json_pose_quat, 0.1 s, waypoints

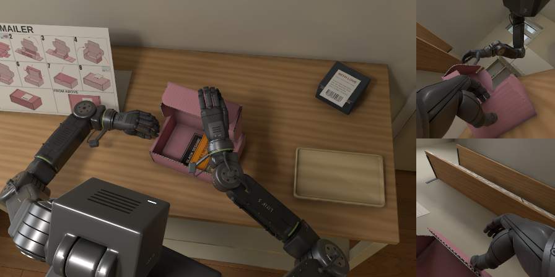R 512 95 259, 74 55 -38, 31 22 93, 51, tips 15 9 105, 17 73 105, 3 72 105, -10 73 102, -22 72 92. L 453 256 67, 18 -74 -65, -15 63 -76, 31, tips 13 -18 105, 18 -61 106, 4 -61 105, -11 -61 102, -23 -63 92. Base. Camera 38 -197 1140, 39 24 -89, 42 -91 -6
{"right": {"position": [0.512, 0.095, 0.259], "rotation": [0.248, 0.377, 0.740, 0.498], "gripper": 0.051, "thumb": [0.015, 0.009, 0.105], "index": [0.017, 0.073, 0.105], "middle": [0.003, 0.072, 0.105], "ring": [-0.010, 0.073, 0.102], "little": [-0.022, 0.072, 0.092]}, "left": {"position": [0.453, 0.256, 0.067], "rotation": [0.049, -0.106, 0.903, -0.414], "gripper": 0.031, "thumb": [0.013, -0.018, 0.105], "index": [0.018, -0.061, 0.106], "middle": [0.004, -0.061, 0.105], "ring": [-0.011, -0.061, 0.102], "little": [-0.023, -0.063, 0.092]}, "base": [0.000, 0.000, 0.000]}

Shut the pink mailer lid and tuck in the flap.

{"right": {"position": [0.512, 0.099, 0.250], "rotation": [0.207, 0.402, 0.791, 0.412], "gripper": 0.053, "thumb": [0.013, 0.007, 0.105], "index": [0.017, 0.072, 0.105], "middle": [0.003, 0.074, 0.105], "little": [-0.023, 0.075, 0.091]}, "left": {"position": [0.452, 0.256, 0.060], "rotation": [0.046, -0.109, 0.906, -0.406], "gripper": 0.015, "index": [0.018, -0.055, 0.104], "middle": [0.004, -0.047, 0.101]}}
